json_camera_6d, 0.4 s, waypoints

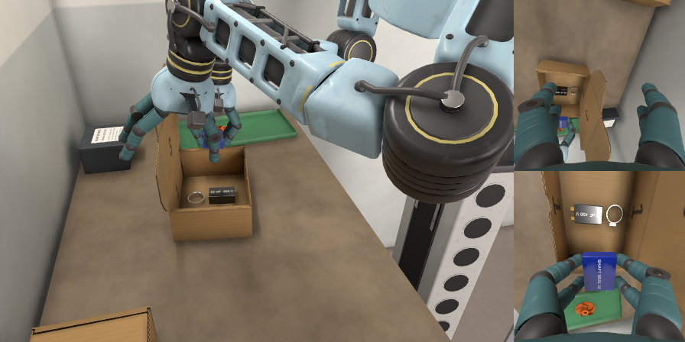R -98 -77 898, -12 83 54, -98 -2 -18, 39, tips 19 -28 131, 19 28 131, -19 28 131, -19 -28 131. L -131 -39 612, -31 70 64, -91 -2 -41, 112, tips 19 66 131, 19 -66 131, -19 -66 131, -19 66 131. Base. Camera 554, -1 -83 -55
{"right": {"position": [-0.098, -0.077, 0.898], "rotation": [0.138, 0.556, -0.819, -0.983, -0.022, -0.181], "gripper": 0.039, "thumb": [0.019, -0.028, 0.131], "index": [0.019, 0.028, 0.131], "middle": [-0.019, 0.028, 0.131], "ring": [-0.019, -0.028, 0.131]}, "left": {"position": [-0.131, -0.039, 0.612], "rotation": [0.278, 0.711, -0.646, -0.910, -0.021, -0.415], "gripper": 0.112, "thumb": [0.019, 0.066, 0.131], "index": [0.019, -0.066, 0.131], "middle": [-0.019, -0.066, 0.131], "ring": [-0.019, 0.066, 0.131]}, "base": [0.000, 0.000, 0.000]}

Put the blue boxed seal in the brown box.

{"right": {"position": [-0.099, -0.062, 0.879], "rotation": [0.090, 0.548, -0.832, -0.989, -0.048, -0.139], "gripper": 0.025, "thumb": [0.019, -0.020, 0.129], "index": [0.019, 0.014, 0.127], "middle": [-0.019, 0.014, 0.127], "ring": [-0.019, -0.014, 0.127]}, "left": {"position": [-0.131, -0.039, 0.612], "rotation": [0.277, 0.711, -0.646, -0.910, -0.022, -0.414], "gripper": 0.112, "thumb": [0.019, 0.066, 0.131], "index": [0.019, -0.066, 0.131], "middle": [-0.019, -0.066, 0.131], "ring": [-0.019, 0.066, 0.131]}, "base": [0.000, 0.000, 0.000]}
